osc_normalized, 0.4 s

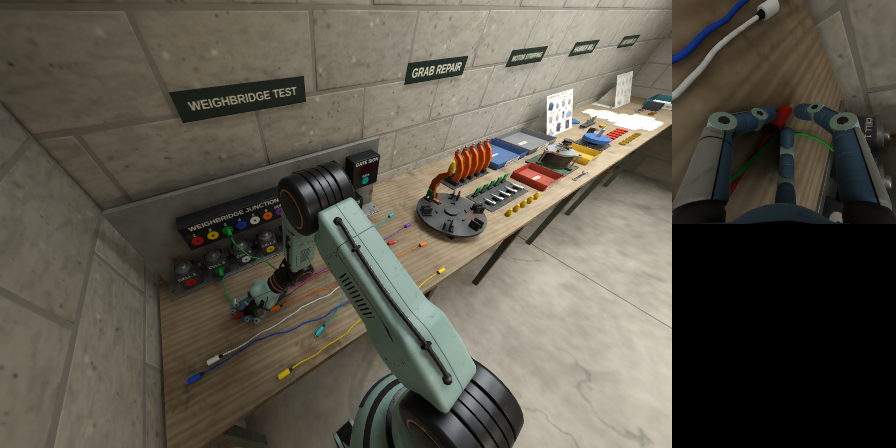R 473 256 869, 14 81 -57, 90 14 41, 25, tips 0 -19 145, 19 11 147, -15 13 145. Base. Camera 37 166 1567, 62 -38 -69, -52 -85 0

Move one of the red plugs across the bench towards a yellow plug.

[0.000, 0.000, 0.000, 0.000, 0.000, 0.000, 0.82, 0.000, 0.040, -0.001, -0.032, -0.020, -0.002, 0.044, -0.016, -0.010, 0.000, 0.000, 0.000]
